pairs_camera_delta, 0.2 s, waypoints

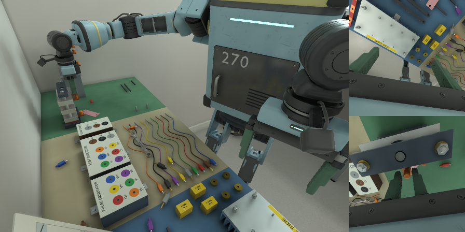R -451 -116 812, -4 82 56, -51 -50 70, 22. L 187 96 336, -4 82 56, -78 -38 50, 110. Base. Camera 529, 4 -82 -56

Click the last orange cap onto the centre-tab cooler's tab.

R: position x=+1 y=-12 z=-7 | L: position x=+0 y=+0 z=+0 | base forward=+0 left=+0 turn_left=+0.0
